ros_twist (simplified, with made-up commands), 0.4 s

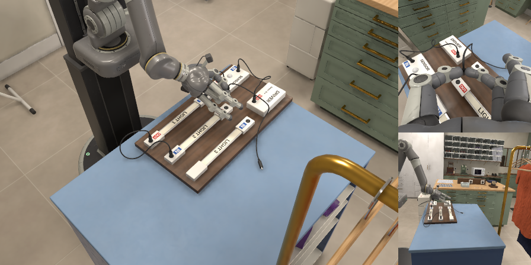R 532 130 1002, 53 63 -57, 77 -64 0, 4, tips 0 -16 159, 30 92 177, 0 11 162, -30 92 177. Base. Camera 1172 -621 1988, -46 43 -77, 72 70 -3

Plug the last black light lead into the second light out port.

twist: {linear: {x: -0.031, y: 0.022, z: -0.072}, angular: {x: 0.00, y: 0.00, z: 0.00}}
gripper: {position: 0.000}
thumb: {thumb_x: 0.000, thumb_y: -0.005, thumb_z: 0.005}
index: {index_x: 0.000, index_y: 0.000, index_z: 0.000}
middle: {middle_x: 0.000, middle_y: 0.008, middle_z: 0.008}
ring: {ring_x: 0.000, ring_y: 0.003, ring_z: 0.000}
cmd_vel: {linear: {x: 0.000, y: 0.000}, angular: {z: 0.000}}
